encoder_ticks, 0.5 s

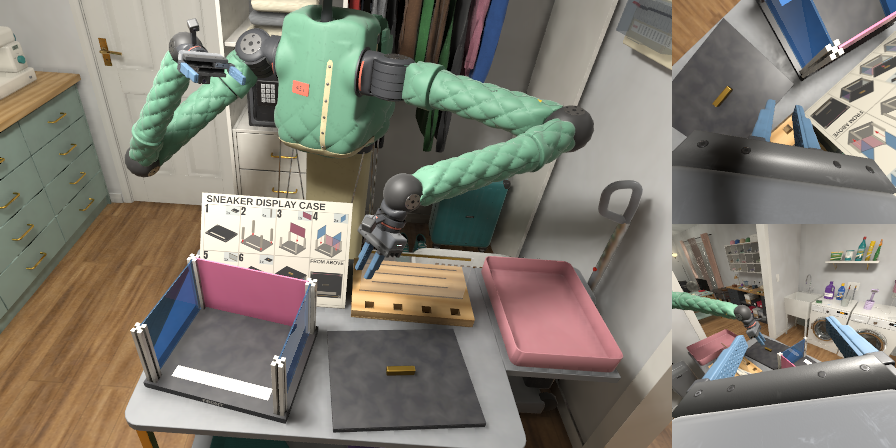R joints 44 31 -16 144 -119 66 8, 575 -63 1402, 55 84 -7, 83 -52 20, 110. L joints 95 75 -103 120 -98 59 12, 698 381 1056, 32 -24 -92, -58 -81 0, 26. Torso joints 765. Base. Camera 1466 571 1767, -76 -27 -59, -37 93 5
2551,2403,1863,3684,698,2801,2142,110,3128,2898,876,3415,935,2717,2181,26,765,0,0,2048

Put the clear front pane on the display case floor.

2553,2403,1863,3683,699,2801,2142,110,3121,3027,888,3461,1079,2740,1800,26,763,0,0,2048
